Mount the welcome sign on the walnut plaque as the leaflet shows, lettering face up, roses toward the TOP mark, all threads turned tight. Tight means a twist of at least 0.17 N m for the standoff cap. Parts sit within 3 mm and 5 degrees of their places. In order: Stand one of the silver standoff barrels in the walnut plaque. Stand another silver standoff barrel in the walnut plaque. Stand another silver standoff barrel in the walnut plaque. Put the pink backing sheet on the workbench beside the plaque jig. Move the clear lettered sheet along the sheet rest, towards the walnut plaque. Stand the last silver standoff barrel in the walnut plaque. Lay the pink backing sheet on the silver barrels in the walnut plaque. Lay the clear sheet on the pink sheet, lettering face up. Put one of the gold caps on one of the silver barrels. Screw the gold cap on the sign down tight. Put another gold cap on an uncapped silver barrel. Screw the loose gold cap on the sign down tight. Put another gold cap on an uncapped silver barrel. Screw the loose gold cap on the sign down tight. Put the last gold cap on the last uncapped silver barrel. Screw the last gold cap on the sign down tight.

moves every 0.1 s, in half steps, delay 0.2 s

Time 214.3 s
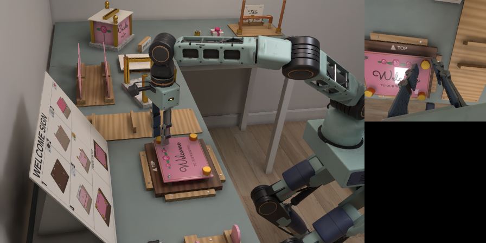C535 R496675480500600500446500584038e583603470

R496468501503448507500
R489466506503428507500
R481476514507412508500e503486513
R469488520512398509500
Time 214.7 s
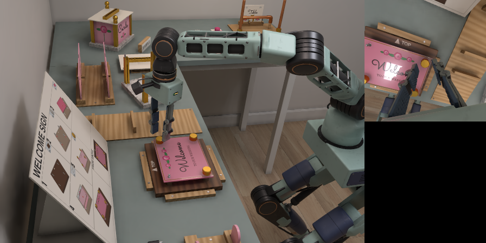C535 R496671481496600501424497565038e585600471

R461498520516392512500
R460500524516390512500
R462498525514392511500
R460500524514390509500
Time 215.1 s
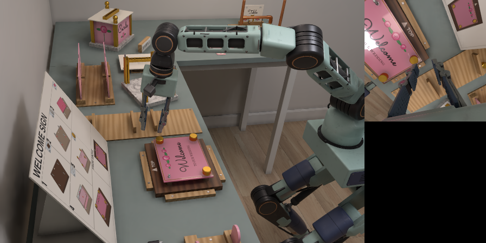C535 R489668485487599504401487495038e586598475

R460500524516392510500
R460500524518390512500
R460500522522392513500e489496532
R460500524526396512500e486504526
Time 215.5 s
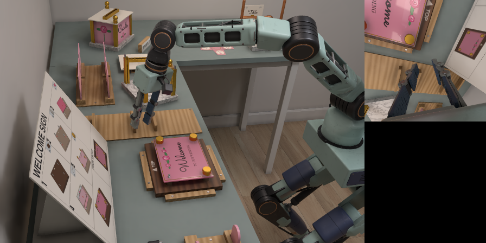C535 R480668490477597500438485423038e584595482

R460500524532396511500
R460500526536398514500
R458500524540398515500
R458500526540396515500
